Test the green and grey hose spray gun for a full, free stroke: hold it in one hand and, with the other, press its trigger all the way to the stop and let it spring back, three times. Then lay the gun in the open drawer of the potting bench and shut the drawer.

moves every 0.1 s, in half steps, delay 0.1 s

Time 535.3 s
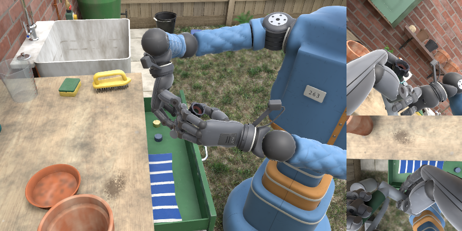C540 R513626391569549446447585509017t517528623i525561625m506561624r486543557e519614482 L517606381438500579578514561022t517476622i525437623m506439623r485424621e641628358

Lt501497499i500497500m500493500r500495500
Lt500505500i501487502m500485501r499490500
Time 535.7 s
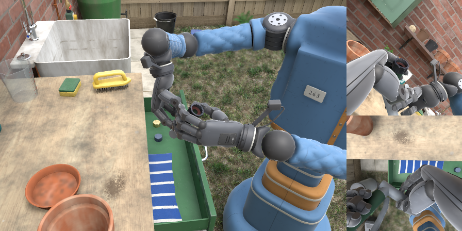C540 R513626391569549446447585509017t517527624i525561625m506561624r486543557e519614482 L517606381438500579578514561035t517482622i526429623m506431623r484419621e641628358

Lt500514501i502481500m500489501r500495500
Lt500504500i500498500m500498501r500502500
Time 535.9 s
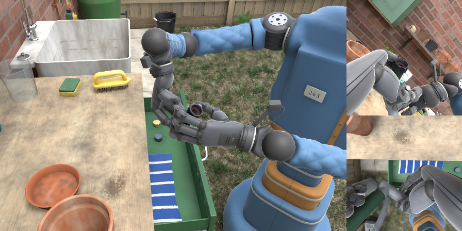C540 R513626391569549446448585510017t517527624i525561625m506561624r486543557e519614482 L517606381438500579578514561064t517493623i527411624m506413624r483407621e641628358

Lt500498500i499506500r500504500
Lm500502500r500505500
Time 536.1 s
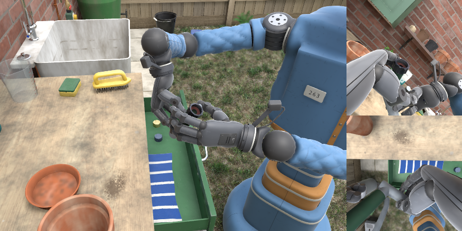C540 R513626391569549446448585510017t517527624i525561625m506561624r486543557e519614482 L517606381438500579578514561070t517496623i528408624m506413624r483409621e641628358

Lm500501500r500505500
Lr500503500
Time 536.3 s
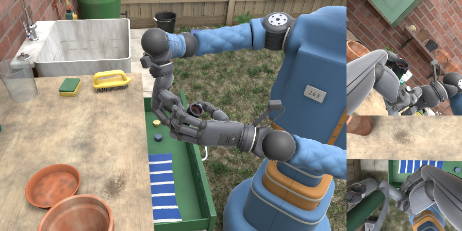C540 R513626391569549446448585510017t517527624i525561625m506561624r486543557e519614482 L517606381438500579578514561064t517494623i527413624m506413625r484411621e641628358

hold
Lt500497500i500504500m500503500r500502500
Lt500492500i499510500m500508500r501508500
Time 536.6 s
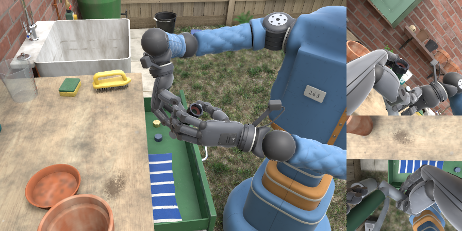C540 R513626391569549446448585510017t517527624i525561625m506561624r486543557e519614482 L517606381438500579578514561062t517493623i527414624m506414625r484414621e641628358

Lt500488500i499513500m500512500r501512500
Lt500488500i499512500m500512500r501512500
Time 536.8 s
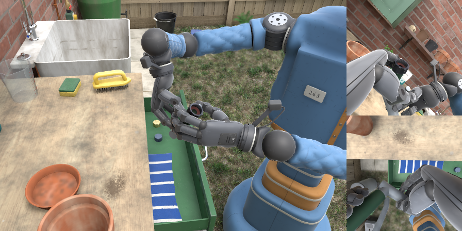C540 R513626391569549446448585510017t517527624i525561625m506561624r486543557e519614482 L517606381438500579578514561049t517487624i526422624m506421625r484420621e641628358

Lt500494500i499511500m500512500r501512500
Lt500503500i500497500m500512500r500499500
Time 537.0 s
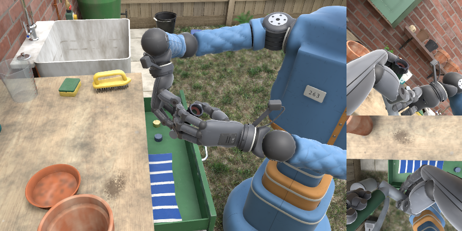C540 R513626391569549446448585510017t517527624i525561625m506561624r486543557e519614482 L517606381438500579578514561042t517486624i526427624m506428625r485423622e641628358

Lt501494499i500501500m500501499r500502499
Lt502476496i499508498m500501498r500504499
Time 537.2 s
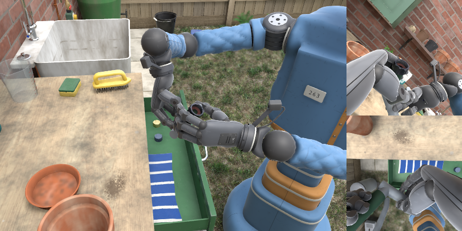C540 R513626391569549446448585510017t517527624i525561625m506561624r486543557e519614482 L517606381438500579578514561041t516487624i526426624m506434625r485423622e641628358

Rt504539482 Lt503462490i498520495m500503497r500505499
Lt504461488i498521494m500507497r500506499
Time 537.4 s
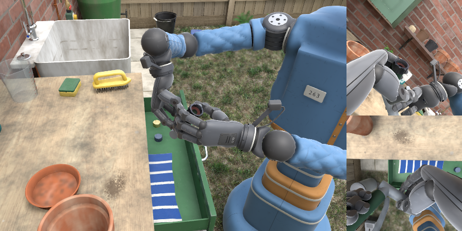C540 R513626391569549446448585510017t517527624i525561625m506561624r486543557e519614482 L517606381438500579578514561035t517482623i526429624m506432623r485423621e641628358

Lt503466488i498520494m500510497r501509498
Lt502475491i499516496m500509498r501510498
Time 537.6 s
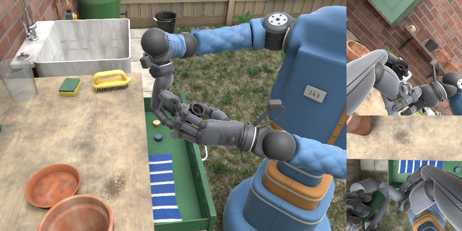C540 R513626391569549446448585510017t516528623i525561625m506562624r486543557e519614482 L517606381438500579578514561009t519464619i525440621m506438621r485426621e641628358

Lt501480493m500508499r501510498
Lt501478492i499513497m500507499r501510498
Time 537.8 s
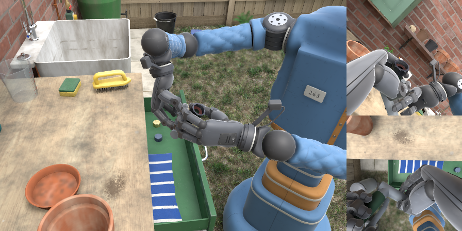C540 R513626391569549447448585510017t516528623i525561625m506562624r486543557e519614482 L517606381438500579578514561008t519465620i525441621m506440621r485427620e641628358

Lt501477491i499514496r501510498
Lt500482493i499510497m500504499r501508498
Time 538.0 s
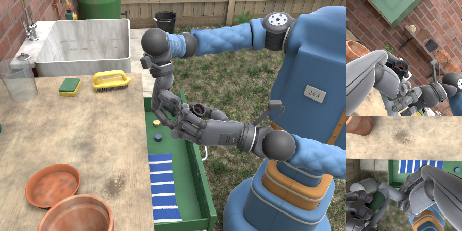C540 R513626391569549447448585510017t516528623i525561625m506562624r486543557e519614482 L517606381438500579578514561008t518466621i525442622m506442622r485428620e641628358

Lt500493498i500503499m500500499r500502500
Lt500499500i500499500m500498500r500499500
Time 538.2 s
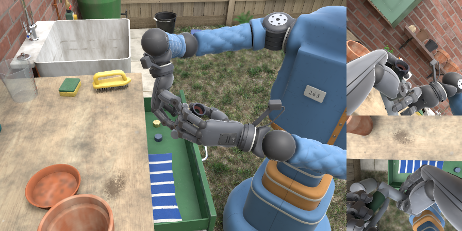C540 R513626391569549447448585510017t515528623i525561625m506562624r486543557e519614482 L517606381438500579578514561008t518467621i525442622m506443622r485428620e641628358

Lt501500500i500498500m500497500r500498500
Lt500498499i500499500m500497500r500498500
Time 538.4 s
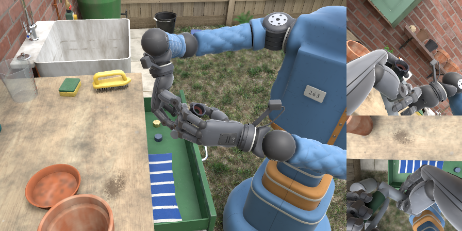C540 R513626391569549447448585510017t516528623i525561625m506562624r486543557e519614482 L517606381438500579578514561019t518474622i525438622m506440622r485425621e641628358

Lt500495499i500500499m500498500r500498500
Lt500497499i500496501m500492501r500495500
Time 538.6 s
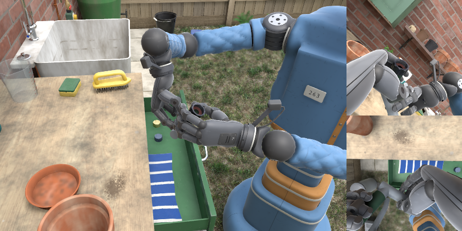C540 R513626391569549446448585510017t516528623i525561625m506562624r486543557e519614482 L517606381438500579578514561022t518477622i525436623m506439622r485424621e641628358

Lt500506500i501486501m500482501r499490500
Lt499514501i502477502m500474502r498482500
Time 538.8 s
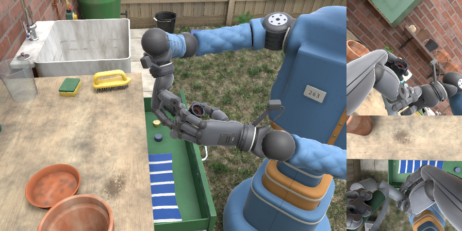C540 R513626391569549446448585510017t516528623i525561625m506561624r486543557e519614482 L517606381438500579578514561029t518479623i525432623m506435623r485422621e641628358

Lt499516500i502476500m500481501r499487500
Lt499513500i502482500m500491501r500495500
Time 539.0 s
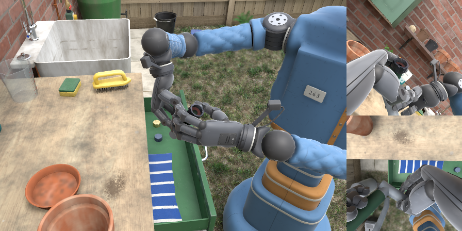C540 R513626391569549446448585510017t516528623i525561625m506561624r486543557e519614482 L517606381438500579578514561059t517490623i527414624m506415624r483408621e641628358

Li500498500r500503500
Lt500499501i499506501r500505500
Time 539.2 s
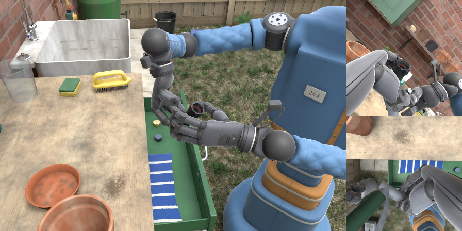C540 R513626391569549446448585510017t516528623i525561625m506562624r486543557e519614482 L517606381438500579578514561070t517496623i528406624m506414624r483408621e641628358

Lt500496500r500505500
hold
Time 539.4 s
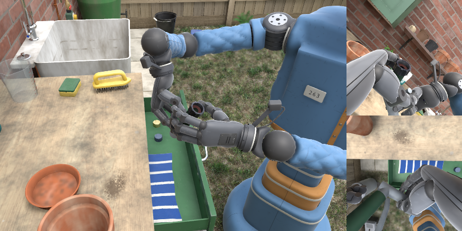C540 R513626391569549446448585510017t516528623i525561625m506562624r486543557e519614482 L517606381438500579578514561065t517495624i527413625m506414624r484412621e641628358

Lt500497500
hold
Lt500496500i500502500m500503500r500503500
Lt500491500i499507500m500508500r501508500
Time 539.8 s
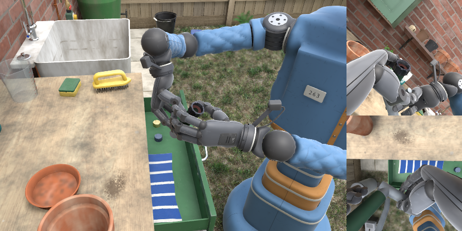C540 R513626391569549446448585510017t516528623i525561625m506562624r486543557e519614482 L517606381438500579578514561061t517492623i527414625m506414624r484414621e641628358

Lt500488500i499511500m500512500r501512500
Lt500501500i499511500m500512500r501512500
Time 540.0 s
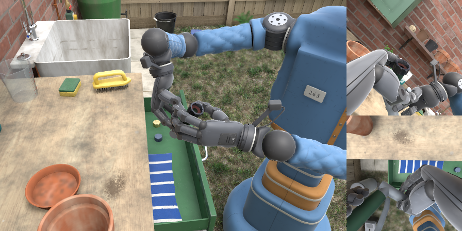C540 R513626391569549446448585510017t516528623i525561625m506561624r486543557e519614482 L517606381438500579578514561054t517488623i527418625m506419625r484419621e641628358

Li499512500m500512500
Li499513500m500512500r500499500
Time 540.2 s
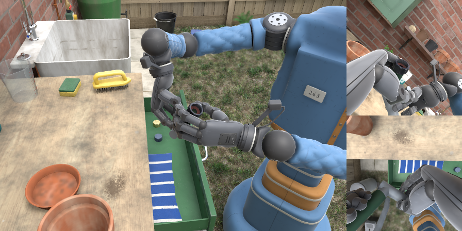C540 R513626391569549446448585510017t516528623i525561625m506562624r486543557e519614482 L517606381438500579578514561046t516490623i526427625m506428625r485424621e641628358

Lt501498500i500504500m500502500r500501500
Rt506538482 Lt501482499i500505498m500500499r500503499
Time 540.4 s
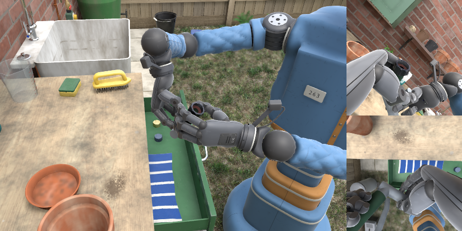C540 R513626391569549446448585510017t516528623i525561625m506562624r486543557e519614482 L517606381438500579578514561042t516492623i525432625m506434625r485424621e641628358

Lt502467495i499510496m500502498
Li499511496r500505499
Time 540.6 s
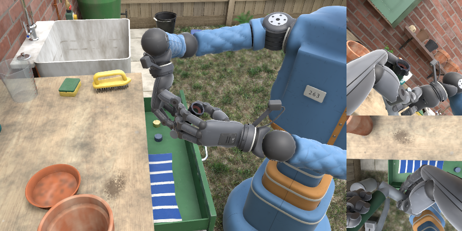C540 R513626391569549446448585510017t516528623i525561625m506562624r486543557e519614482 L517606381438500579578514561039t517488623i525433624m506432624r485424621e641628358

Lt502471494i499514496m500507498r500506499
Lt501475493i499514496m500507498r501508498
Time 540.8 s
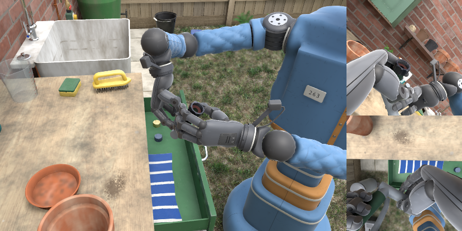C540 R512626391569549446448585510017t516528623i525561625m506562624r486543557e519614482 L517606381439500579578514561025t518477623i525437623m506435623r485424621e641628358

L506496501498498501500t501474492i499514496m500508498r501509498
Lt501473490i499513496m500507498r501509498
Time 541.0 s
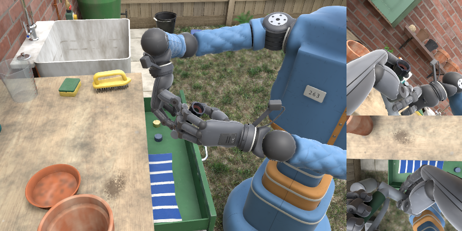C540 R513626391569549447448585509017t516528623i525561625m506562624r486543557e519614482 L517606381438500579578514561014t518471621i525442621m506439622r485427620e641628358

Li499510497m500505498r501509498
Lt501474490i499513496m500509497r501509498
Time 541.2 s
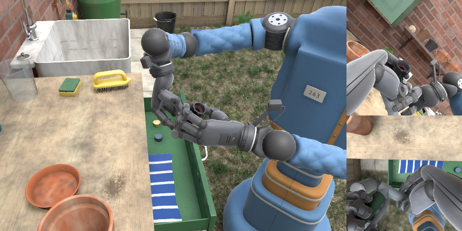C540 R513626391569549447447585509017t515528623i525561625m506562624r486543557e519614482 L517606381438500579578514561009t518468621i524444621m506440622r485427620e641628358

Lm500509497
L506496501t501474490i499514496
Lt501473489r501509498
hold
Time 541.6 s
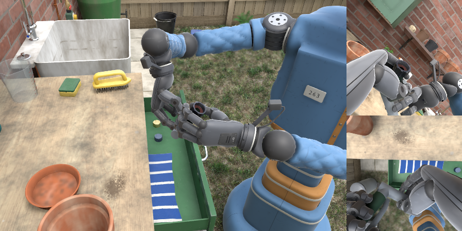C540 R513626391569549447447585509017t515528623i525561625m506562624r486543557e519614482 L517606381438500579578514561009t518469621i524444622m506443622r485428620e641628358

hold
Lt500484495i499508497m500504499r500505499
Rt507538483i498478490 Lt500498500i500501500m500501500r500501500
Lt500501500i500499500m500499500r500499500
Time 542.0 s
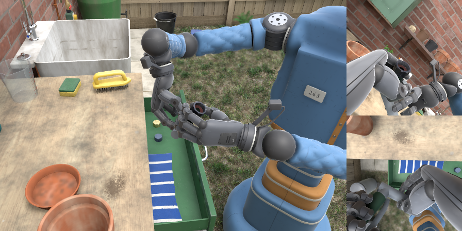C540 R513626391569549447447585509017t515528623i525561625m506562624r486543557e519614482 L517606381438500579578514561010t517470621i524444622m506443622r485428620e641628358

Li500498500m500498499r500498500
Lt500495498i500499499m500498499r500498500
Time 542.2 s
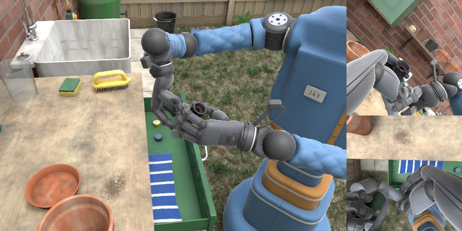C540 R513626391569549447447585509017t516528623i525561625m506562624r486543557e519614482 L517606381438500579578514561021t517479623i525441623m506441623r485426621e641628358

Lt501494499i500500499m500498500r500498500
Lt500499500i501490501m500488501r499493500
